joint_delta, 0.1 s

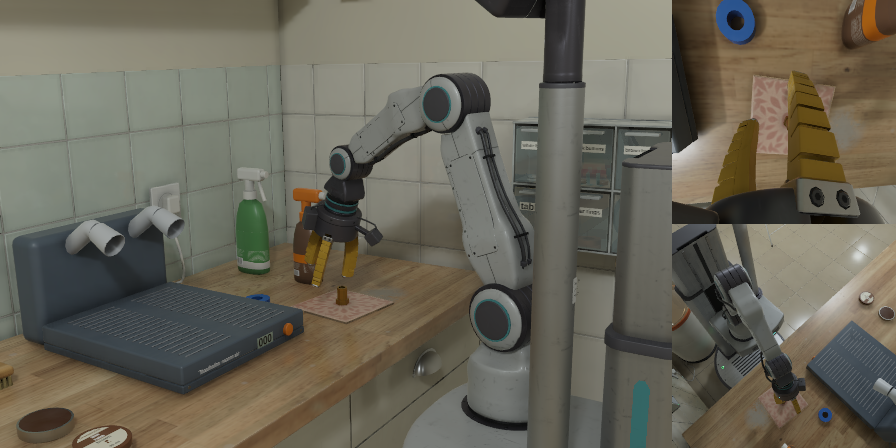R joints 13 14 109 37 -30, 488 -99 70, 33 -8 -94, 26 -95 17, 68. Torso joints 380. Camera -348 1066 492, 56 -80 -22, -82 -56 -2

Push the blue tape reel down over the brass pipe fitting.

R469507514403500499
